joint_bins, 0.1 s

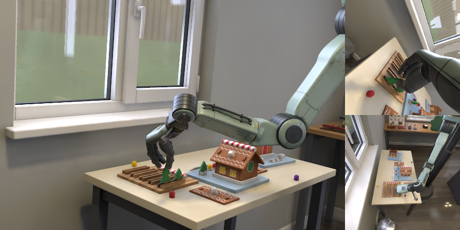R joints -20 25 81 -46 -97 38, 652 40 99, -22 -36 -91, 80 -59 5, 17, tips 19 38 148, 31 75 150, 8 74 149, -13 48 80. Torso joints 688. Base. Camera 524 1464 501, 8 -98 -17, -99 -9 8

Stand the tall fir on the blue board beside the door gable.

128 127 126 128 130 130 38 128 128 128 128 128 128 128 128 128 128 128 128 128 128 128 128
